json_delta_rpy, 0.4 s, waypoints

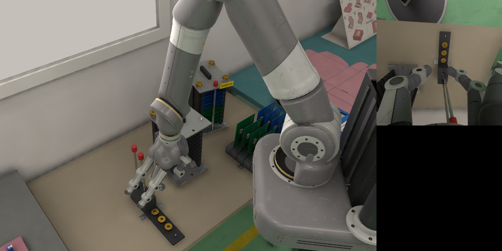R 398 -92 966, 3 3 -100, 68 73 4, 33, tips 0 -29 176, 30 123 159, 0 27 178, -30 125 157. Base. Camera 265 623 1826, 8 -75 -66, -99 -12 1

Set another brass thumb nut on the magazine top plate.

{"arm": {"position": {"x": -1.5, "y": 41.2, "z": -142.4}, "rotation": {"roll": 0.0, "pitch": 0.2, "yaw": 0.0}, "thumb": {"thumb_x": 0.0, "thumb_y": -0.4, "thumb_z": 0.0}, "index": {"index_x": 0.0, "index_y": 2.5, "index_z": -2.4}, "middle": {"middle_x": 0.0, "middle_y": -0.2, "middle_z": 0.0}, "ring": {"ring_x": 0.0, "ring_y": -0.7, "ring_z": -0.4}}}
